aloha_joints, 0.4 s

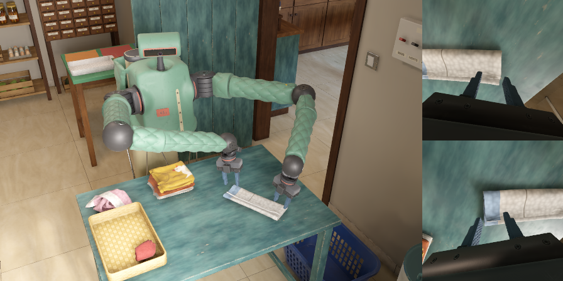R joints 107 20 -111 117 -92 67 -34, 631 85 70, 15 5 -99, 76 64 14, 46. L joints 97 39 -103 88 104 -82 -30, 854 200 70, -13 -9 -99, 96 23 -15, 46. Torso joints 563. Base. Camera 1937 -736 1282, -74 40 -54, 48 87 -1
[1.690, 0.685, -1.802, 1.535, 1.816, -1.438, -0.523, 0.42, 1.867, 0.355, -1.941, 2.042, -1.606, 1.174, -0.594, 0.42, 0.563, 0.000, 0.000, 0.000]

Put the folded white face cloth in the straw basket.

[1.686, 0.674, -1.816, 1.504, 1.859, -1.455, -0.351, 0.42, 1.850, 0.366, -1.942, 2.064, -1.674, 1.147, -0.356, 0.42, 0.564, 0.000, 0.000, 0.000]
